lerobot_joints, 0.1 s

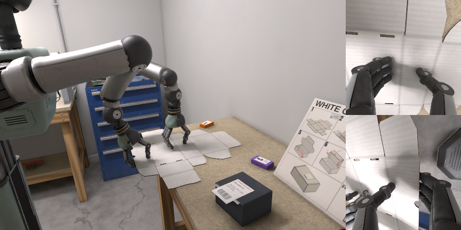R joints 102 6 -122 124 -67 -27 26, 422 -39 876, 38 0 -93, -93 1 -38, 38, tips 0 -27 144, 23 28 147, 0 29 147, -23 29 147. L joints 94 5 -114 66 -69 12 -28, 605 35 880, 1 0 -100, 100 -1 1, 52, tips 0 37 145, 23 -34 146, 0 -33 146, -23 -33 146. Torso joints 752. Base. Camera 315 -933 1367, 26 91 -33, 95 -30 -7
{"right_j1.pos": 101.8, "right_j2.pos": 6.4, "right_j3.pos": -122.5, "right_j4.pos": 124.2, "right_j5.pos": -66.7, "right_j6.pos": -27.1, "right_j7.pos": 25.6, "right_grip.pos": 30, "right_thumb_x.pos": 0.0, "right_thumb_y.pos": -27.0, "right_thumb_z.pos": 144.5, "right_index_x.pos": 23.0, "right_index_y.pos": 28.5, "right_index_z.pos": 146.7, "right_middle_x.pos": 0.0, "right_middle_y.pos": 28.7, "right_middle_z.pos": 146.6, "right_ring_x.pos": -23.0, "right_ring_y.pos": 28.8, "right_ring_z.pos": 146.7, "left_j1.pos": 93.9, "left_j2.pos": 4.9, "left_j3.pos": -114.1, "left_j4.pos": 66.0, "left_j5.pos": -69.3, "left_j6.pos": 12.5, "left_j7.pos": -27.8, "left_grip.pos": 42, "left_thumb_x.pos": 0.0, "left_thumb_y.pos": 37.0, "left_thumb_z.pos": 145.0, "left_index_x.pos": 23.0, "left_index_y.pos": -33.7, "left_index_z.pos": 145.6, "left_middle_x.pos": 0.0, "left_middle_y.pos": -33.1, "left_middle_z.pos": 145.6, "left_ring_x.pos": -23.0, "left_ring_y.pos": -32.6, "left_ring_z.pos": 145.6, "t1.pos": 752.2, "forward.pos": 0.0, "left.pos": 0.0, "turn_left.pos": 0.0}

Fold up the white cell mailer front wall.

{"right_j1.pos": 105.9, "right_j2.pos": 7.9, "right_j3.pos": -119.4, "right_j4.pos": 126.3, "right_j5.pos": -68.8, "right_j6.pos": -24.0, "right_j7.pos": 26.3, "right_grip.pos": 30, "right_thumb_x.pos": 0.0, "right_thumb_y.pos": -28.0, "right_thumb_z.pos": 145.5, "right_index_x.pos": 23.0, "right_index_y.pos": 26.5, "right_index_z.pos": 146.7, "right_middle_x.pos": 0.0, "right_middle_y.pos": 26.7, "right_middle_z.pos": 146.6, "right_ring_x.pos": -23.0, "right_ring_y.pos": 25.8, "right_ring_z.pos": 146.7, "left_j1.pos": 93.0, "left_j2.pos": 5.3, "left_j3.pos": -114.3, "left_j4.pos": 67.3, "left_j5.pos": -68.0, "left_j6.pos": 10.5, "left_j7.pos": -26.9, "left_grip.pos": 45, "left_thumb_x.pos": 0.0, "left_thumb_y.pos": 37.6, "left_thumb_z.pos": 145.1, "left_index_x.pos": 23.0, "left_index_y.pos": -36.7, "left_index_z.pos": 147.6, "left_middle_x.pos": 0.0, "left_middle_y.pos": -36.0, "left_middle_z.pos": 146.7, "left_ring_x.pos": -23.0, "left_ring_y.pos": -37.7, "left_ring_z.pos": 147.6, "t1.pos": 751.3, "forward.pos": 0.2, "left.pos": -0.1, "turn_left.pos": 0.0}
